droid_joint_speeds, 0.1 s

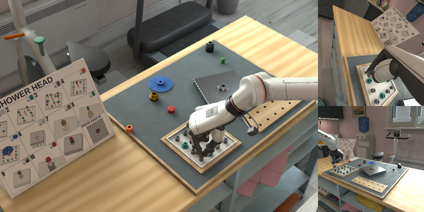R joints -18 -12 127 18 40 -57, 475 217 917, 0 0 -100, 71 70 0, 0, tips 21 60 175, 24 75 179, 9 64 89, -15 61 80, -31 60 72. Torso joints 372. Base. Camera -119 938 2008, 54 -48 -69, -67 -75 0

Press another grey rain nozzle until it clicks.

[0.27, -0.20, 0.07, 0.03, 0.27, -0.34, 1.00, -0.002, -0.016, 0.002, 0.000, 0.000, 0.000, 0.000, -0.010, 0.040, 0.004, -0.003, 0.029, 0.001, -0.002, 0.020, 0.003, 0.000, 0.000, 0.00]
